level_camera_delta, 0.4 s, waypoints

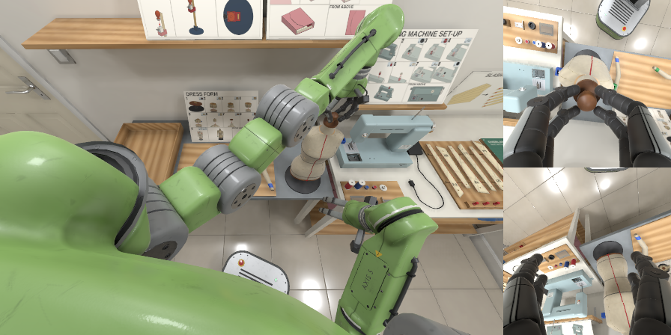R 300 556 169, 15 93 34, -92 0 40, 126, tips 18 -74 147, 18 74 147, -18 74 147, -18 -74 147. L 286 438 481, 0 100 0, -99 0 -12, 20, tips 18 18 147, 18 -18 147, -18 -18 146, -18 18 147. Base. Camera 1657, 0 85 52, 100 0 0

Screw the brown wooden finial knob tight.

R500500500t500500500i500500500m500500500r500500500 L500500500500398500499i500500500m500500500r500500500 B500500500
